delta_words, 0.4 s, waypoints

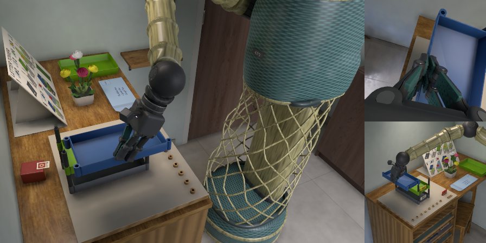R -99 588 593, -42 88 -22, -46 0 89, 3. Base. Camera 838, 5 62 78, 100 -8 0

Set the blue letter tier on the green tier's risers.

R left 46 up 23 away 81 tipaway 0 close 3 B500500500
